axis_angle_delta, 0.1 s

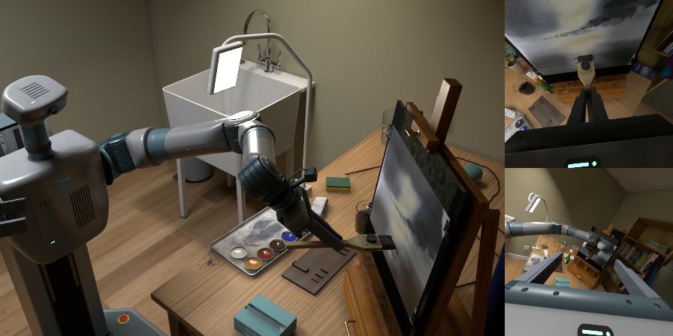R 458 -236 597, 42 91 -7, 87 -38 33, 128. L 817 279 386, 49 48 -73, 70 -72 0, 13. Base. Camera 1230 -493 1147, -55 63 -54, 76 65 -1

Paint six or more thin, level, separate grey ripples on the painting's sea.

right position: 0.1 0.0 0.0; rotation: -0.95 -0.24 -0.17 0.1
left position: -0.2 1.0 0.2; rotation: 0.92 -0.21 0.34 0.1; gripper: 0.0
base: 0.0 0.0 0.0
